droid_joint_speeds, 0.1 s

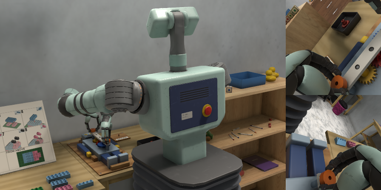R joints 79 13 -78 66 136 -79 -53, 395 113 100, 0 0 -100, -69 73 0, 23, tips 13 20 105, 21 55 106, 6 55 106. L joints 70 31 -60 50 134 -87 -54, 561 102 100, 0 -1 -100, 19 98 -1, 24, tips 15 -20 105, 21 -55 106, 5 -57 105. Torso joints 303. Base. Camera -1023 862 754, 80 -54 -27, -56 -83 -2

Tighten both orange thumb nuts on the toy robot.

[0.00, 0.41, -0.25, 0.78, -0.77, 1.20, 1.02, 0.93, 0.004, 0.062, -0.017, -0.005, -0.029, -0.005, -0.001, -0.026, -0.006, -0.19, 0.45, -0.17, 0.96, -0.73, 1.17, 1.09, 0.63, -0.006, 0.018, 0.001, 0.000, -0.024, 0.000, 0.000, -0.010, 0.000, 0.007, 0.000, 0.000, 0.00]
